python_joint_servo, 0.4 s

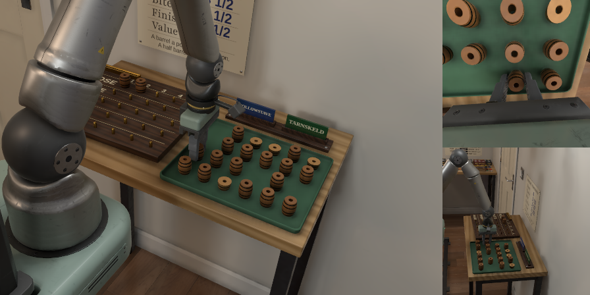R joints 11 28 0 130 -1 23 -102, 415 -69 886, -1 0 -100, -100 -4 1, 30. Torso joints 557. Base. Camera -352 -443 1526, 75 31 -59, 44 -89 9
arm.servo_j([0.186, 0.482, 0.005, 2.267, -0.010, 0.399, -1.785])
arm.gripper.move(0.030)
torso.move(0.557)
base.move(0.000, 0.000, 0.000)

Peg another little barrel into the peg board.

arm.servo_j([0.187, 0.459, 0.007, 2.267, -0.011, 0.421, -1.784])
arm.gripper.move(0.019)
